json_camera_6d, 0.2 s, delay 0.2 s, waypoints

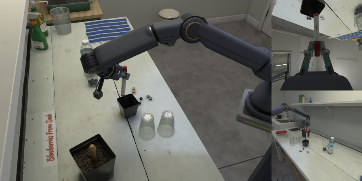R -48 -60 894, 36 9 93, -86 -35 37, 19. Camera 771, 0 -74 -67
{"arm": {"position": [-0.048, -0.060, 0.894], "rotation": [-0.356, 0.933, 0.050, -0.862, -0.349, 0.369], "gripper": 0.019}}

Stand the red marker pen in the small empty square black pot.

{"arm": {"position": [-0.039, -0.040, 0.897], "rotation": [-0.265, 0.950, 0.167, -0.893, -0.307, 0.329], "gripper": 0.000}}
